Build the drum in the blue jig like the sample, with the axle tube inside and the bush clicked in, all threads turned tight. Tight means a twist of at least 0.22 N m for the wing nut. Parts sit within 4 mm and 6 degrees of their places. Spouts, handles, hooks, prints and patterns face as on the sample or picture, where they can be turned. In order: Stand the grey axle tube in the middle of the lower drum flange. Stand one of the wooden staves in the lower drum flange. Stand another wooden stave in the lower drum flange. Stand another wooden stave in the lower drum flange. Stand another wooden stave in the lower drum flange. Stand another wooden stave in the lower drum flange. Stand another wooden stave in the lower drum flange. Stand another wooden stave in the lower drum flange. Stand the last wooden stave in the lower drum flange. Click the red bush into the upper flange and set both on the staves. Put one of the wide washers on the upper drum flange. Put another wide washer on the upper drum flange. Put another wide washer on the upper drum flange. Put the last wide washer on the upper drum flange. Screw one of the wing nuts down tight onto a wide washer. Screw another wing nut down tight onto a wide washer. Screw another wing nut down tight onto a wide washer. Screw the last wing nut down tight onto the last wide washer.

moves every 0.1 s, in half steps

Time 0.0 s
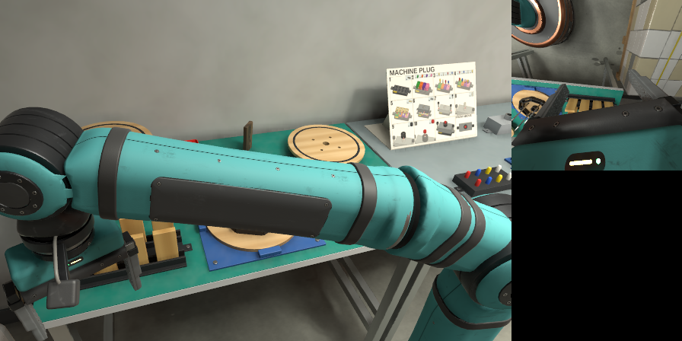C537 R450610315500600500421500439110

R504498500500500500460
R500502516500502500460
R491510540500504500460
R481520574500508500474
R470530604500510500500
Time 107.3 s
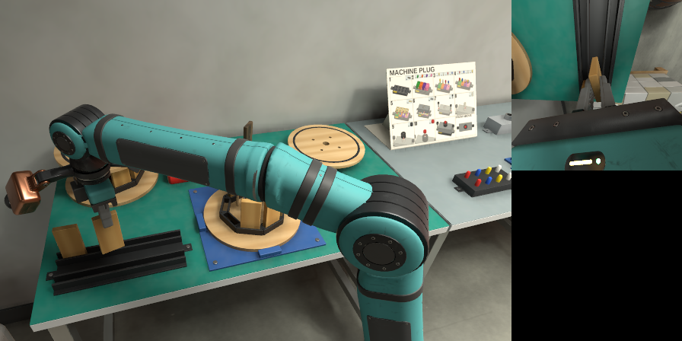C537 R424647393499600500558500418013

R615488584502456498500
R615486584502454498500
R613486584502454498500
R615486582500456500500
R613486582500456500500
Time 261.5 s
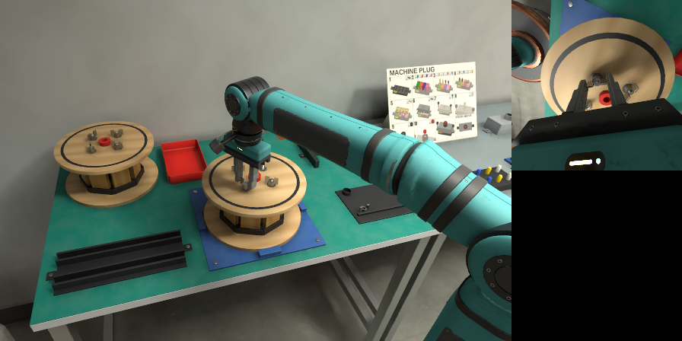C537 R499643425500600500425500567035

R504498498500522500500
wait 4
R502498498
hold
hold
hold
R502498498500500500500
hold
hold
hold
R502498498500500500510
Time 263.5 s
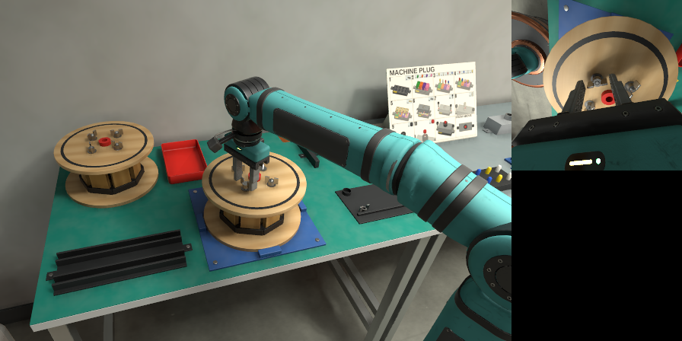C537 R499643424500600500429500571045

R480492476
R486494482
R494496490
R498498496
R500498498500500500460
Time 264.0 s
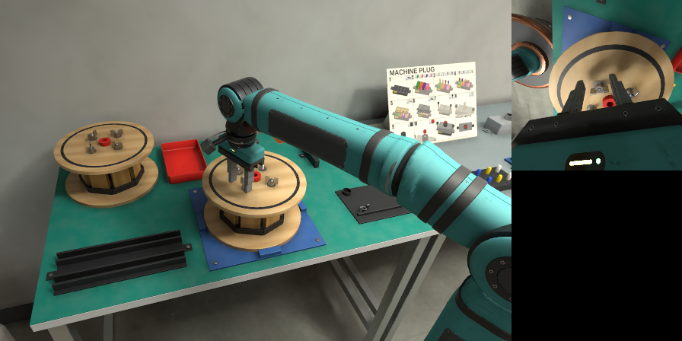C537 R496643421500600500429500570045

R500498498500500500460
R502498498500500500463
hold
hold
hold
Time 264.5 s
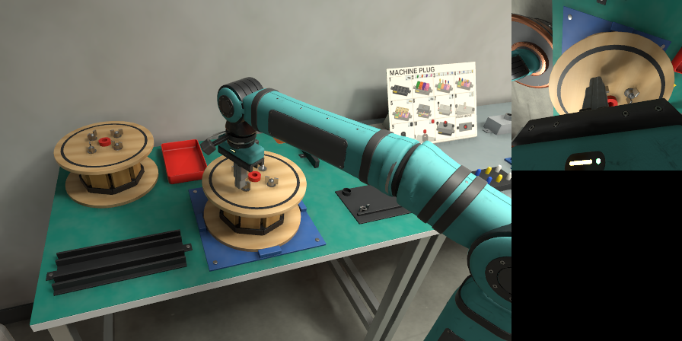C537 R496643421500600500429500570000

R494498514500496502500
R488498528500492502500
R493498542500488500500
R507498546500486500500
R527496538500486500500
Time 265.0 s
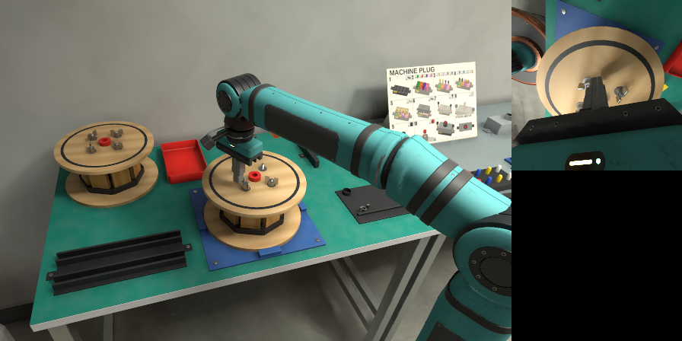C537 R495643427500600500425500566000

R542498527500486500500
R550498509500486500500
R550498489500486500500
R540498473502486500500
R531496458502486500500
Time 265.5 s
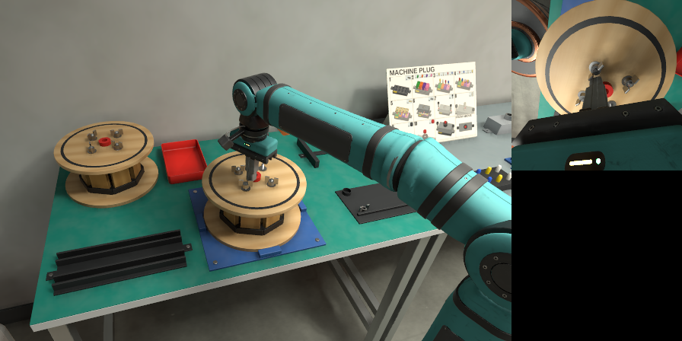C537 R504643428500600500418500558000

R511496450500486500500
R491498450500486500500
R473498460500486498500
R460498471500486500500
R452498491500486500500
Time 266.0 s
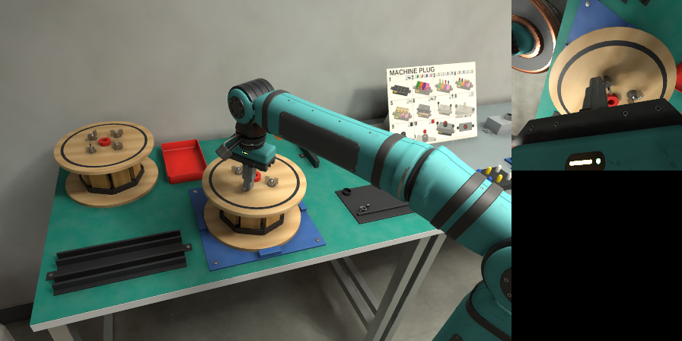C537 R501642420500600501413500550000

R454500511498486500500
R462498527500486500500
R475498542500486500500
R495498546500486502500
R515498546500486502500
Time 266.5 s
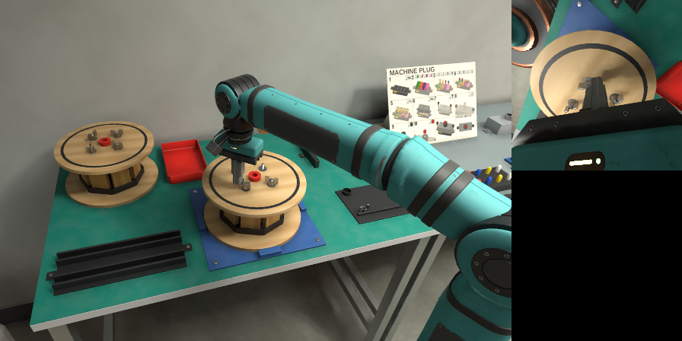C537 R494643425500600500409500541000

R533498537500486502500
R546498523502486500500
R552496501502486500500
R548496483502486500500
R539496467500486500500
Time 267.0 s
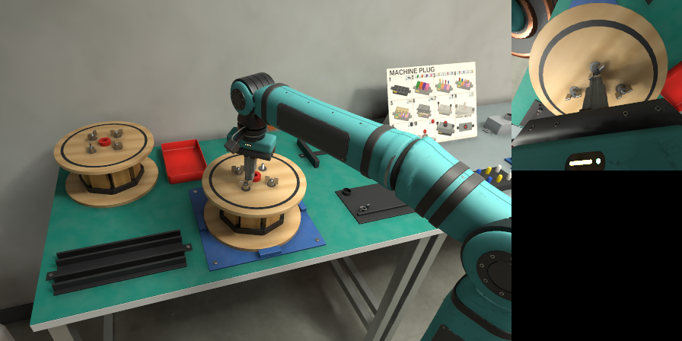C537 R503643429500600500405499531000

R525498454500486500500
R503498450500486498500
R485498452500486498500
R467498463500486500500
R456498479500484500500
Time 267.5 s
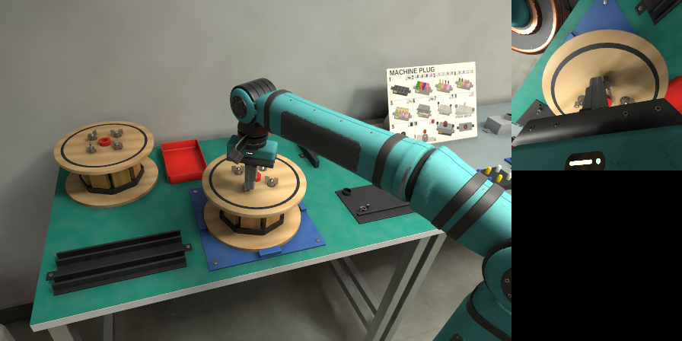C537 R502643420500600501402500522000

R452498501500486500500
R456498515498486500500
R468498531498486500500
R483498544500486502500
R503498546500486502500
